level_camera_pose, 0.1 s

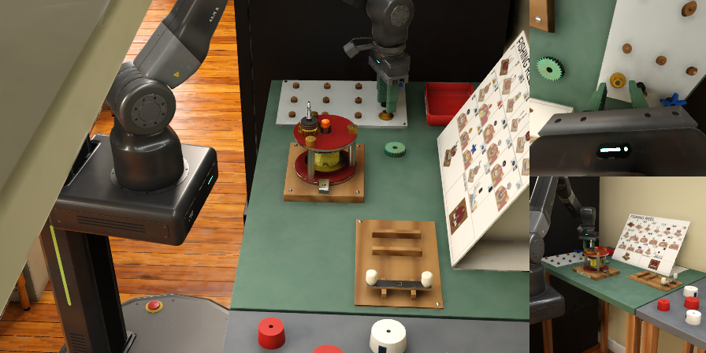R 231 1002 1675, 0 100 0, -29 0 96, 40. Base. Camera 1041, -2 58 81, 100 4 0
R558751669500600500471500596040 B500500500

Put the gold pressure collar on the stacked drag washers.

R558752669500600500471500596032
